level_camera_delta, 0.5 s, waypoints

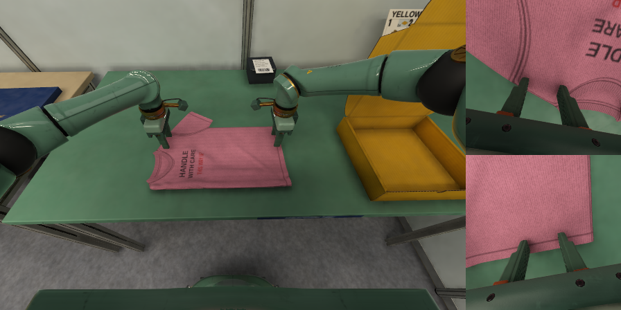R 152 482 420, 1 100 0, -3 0 100, 44. L -231 481 411, 0 100 0, 4 0 -100, 44. Base. Head 0 54. Camera 503, 0 81 58, 100 0 0

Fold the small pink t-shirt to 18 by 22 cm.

R500507500 L501508499 E499500
